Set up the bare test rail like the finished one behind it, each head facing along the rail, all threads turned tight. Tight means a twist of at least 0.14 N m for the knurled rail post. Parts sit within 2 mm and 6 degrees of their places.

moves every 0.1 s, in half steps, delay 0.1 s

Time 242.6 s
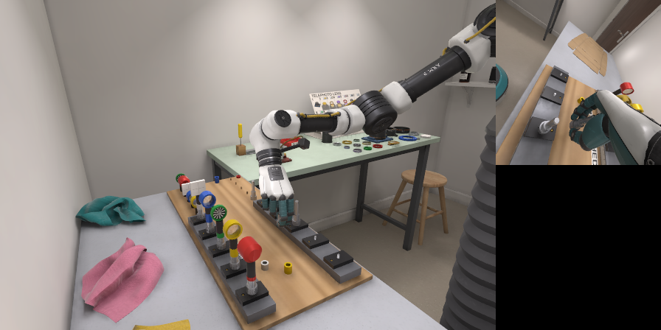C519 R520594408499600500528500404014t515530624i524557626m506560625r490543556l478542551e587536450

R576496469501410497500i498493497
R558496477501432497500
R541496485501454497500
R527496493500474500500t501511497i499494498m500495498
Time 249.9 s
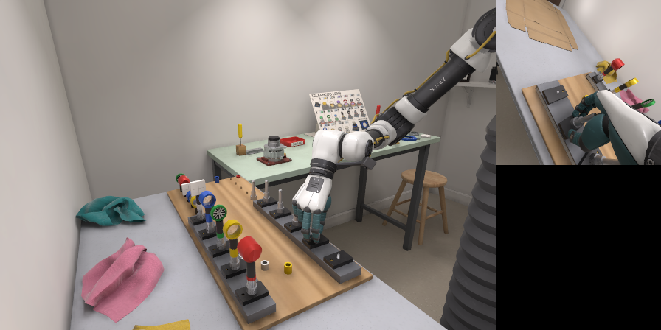C519 R538600401500600501451501413025t516527624i523566625m506566625r490542558l478541553e612551472

R501494496497410499500r500497504l500500502
R501494497497406499500r500498504l500500502
R501496497497400499500
R501496497500398500500r500500502
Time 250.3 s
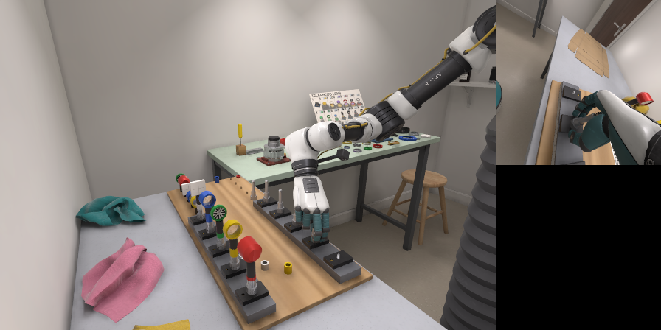C519 R538600401500600501504501400025t516527624i523567625m506567625r490540563l478540556e601545466

R501496497500392500500r500500502l501500502
R504494499500396500500r500501502
R506494498500412500500
R506494498502438499500
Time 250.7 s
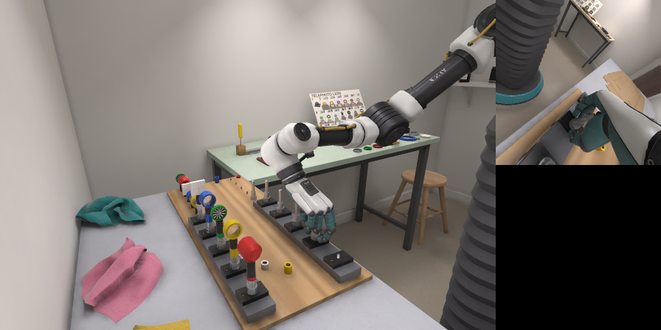C519 R538599401500600499574499433025t516527624i523567625m506567625r490540566l479540559e592543444

R504496501503466501500
hold
hold
hold
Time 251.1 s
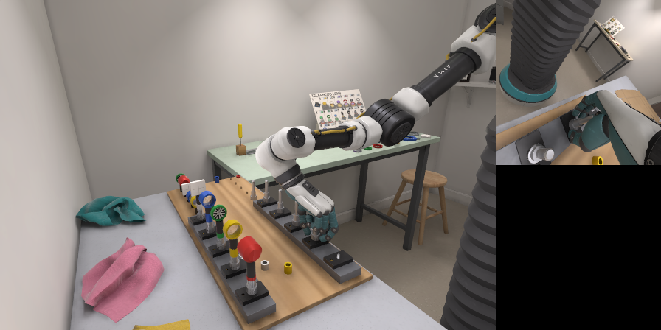C519 R538599401500600500586500450025t516527624i523567625m506567625r490540566l479540559e589539433

R504496499500504500500t499502500i500498500m500497500
Rt499504500i500496500m500496500
R504496499500506500500
R504496501500506500500t500503500i500496500m500496500
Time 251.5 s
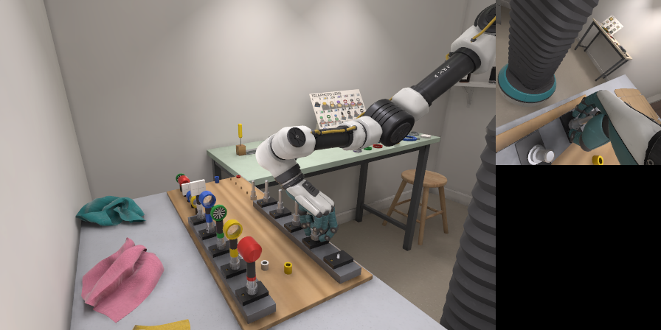C519 R538599401500600500585500448021t515529624i523565625m506564625r490540566l479540559e589539433

R504496501500508500500t500498500i500496500m500496500
R504496501500510500500i500496500m500496500
R503496501500522500500i500496500m500496500
R501496502501538502500i500496500m500495500
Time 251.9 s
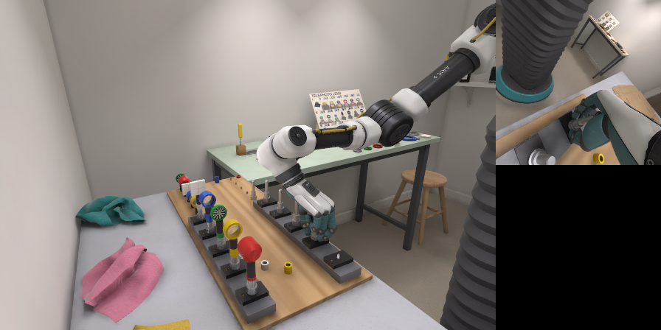C519 R538599401500600500583499444018t515527624i523561625m506560625r490540566l479540559e590540435

R501496502501568502500t501502500i500499500m500499500
R501496502500590500500t501508499i499497499m500497498r500500498l500500499
R503496501497580499500t501513497i499495498m500495497r500500497l500500497
R503496501498556501500t501513496i499494497m499493496
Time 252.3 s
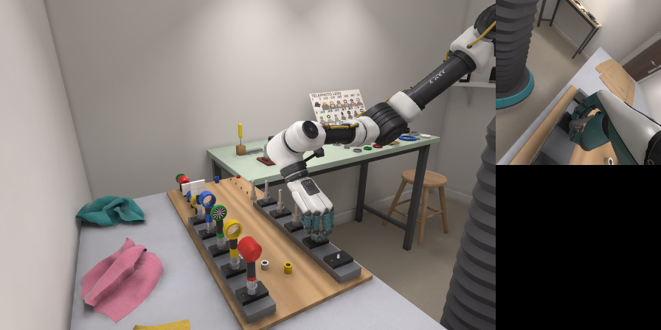C519 R538599401500600501547500411016t515529624i524560626m506560626r490540565l479540559e594544450

R502496499498540501500t502513496i499492497m499491496r500500497
R502496499500536500500r500500497l501501498
R502494499500536500500l501501498
R502494499501534502500i498493498r500500497l501501498
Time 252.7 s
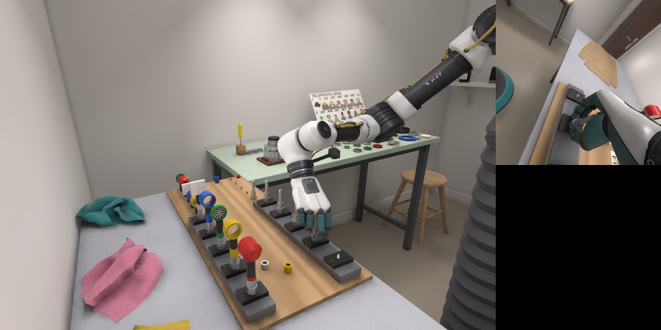C519 R538599401501600500520500402014t515530624i524559625m506560625r490540562l479540556e599545462

R502496499501546502500
R502496499500566500500t502513497r500501497l500500498
R503496501500584500500
R503496501500590500500
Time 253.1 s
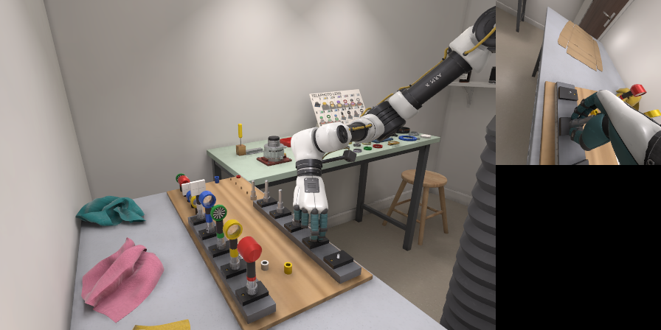C519 R538599401501600500483500402014t515530624i524559625m506560625r490541559l479541553e603546469

R502496499501590502500r500501498l500501498
R502498499501594502500
R502498499501600502500
R503498501500604500500t501512496r499501499
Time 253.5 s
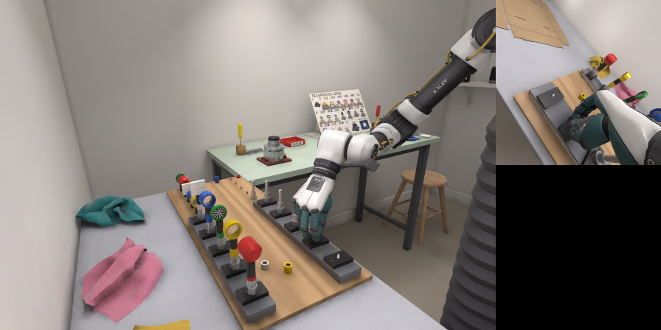C519 R538599401500600500428500431014t515531624i524559625m506560625r490542557l478542551e614553471

R503498501500610500500
R502498499502606499500
R504496499502580499500
R504496501502556499500
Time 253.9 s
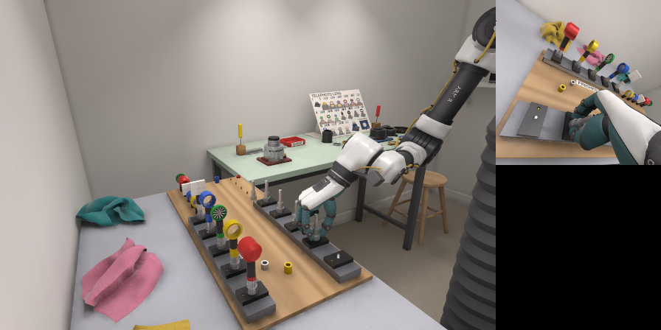C519 R537599401500600499400500495014t515531624i524559625m506560625r490542556l478542551e625563454

R504496501502542499500
R504496501502538499500
R504496501502538499500
R504498501502548499500
